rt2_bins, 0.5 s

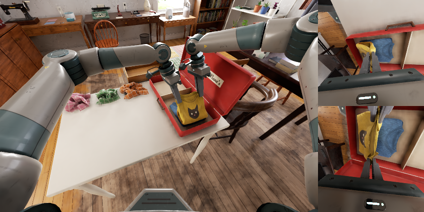R 632 -232 133, -19 -28 -94, 91 32 -28, 8. L 582 -106 132, -15 -38 -91, 91 31 -27, 7. Base. Head 0 48. Camera 135 -1 587, 67 0 -75, 0 -100 0

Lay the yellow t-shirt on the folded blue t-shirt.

0 146 136 107 119 140 127 247 146 136 107 118 138 127 245 128 128 128 128 128
